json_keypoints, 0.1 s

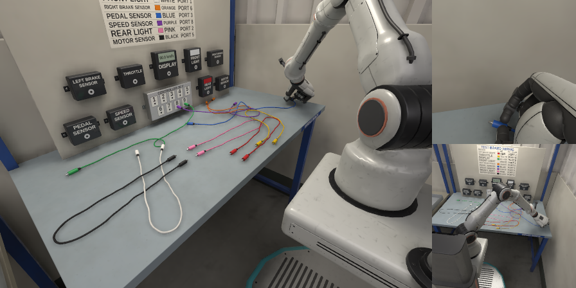R 516 -631 12, 44 -24 -87, -49 -87 0, 0, tips 24 52 155, 27 78 158, 9 65 88, -14 62 79, -31 60 72. Base. Camera 85 503 422, 57 -64 -52, -76 -65 -2
{"arm": {"points": [463.7, -601.6, 116.0, 521.2, -622.1, 12.2, 511.5, -639.5, 12.1], "thumb": [24.3, 52.2, 155.2], "index": [27.4, 78.2, 157.6], "middle": [9.4, 64.5, 88.4], "ring": [-14.2, 62.0, 79.5], "little": [-31.5, 59.8, 72.2]}, "base": [0.0, 0.0, 0.000]}

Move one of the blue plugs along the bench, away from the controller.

{"arm": {"points": [463.8, -601.4, 107.7, 521.3, -622.3, 3.9, 511.5, -639.7, 4.0], "thumb": [26.8, 66.7, 147.7], "index": [28.9, 63.2, 148.6], "ring": [-14.7, 62.0, 78.0], "little": [-31.0, 59.8, 71.2]}, "base": [-0.1, 0.0, 0.000]}
